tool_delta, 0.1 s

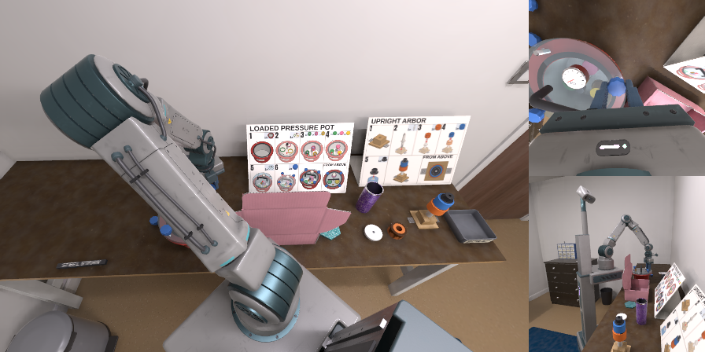R -188 665 492, -1 100 0, 80 1 60, 31. Base. Head -47 50. Camera 820, 1 77 64, 100 -1 0

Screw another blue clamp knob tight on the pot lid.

R500500500500500500469
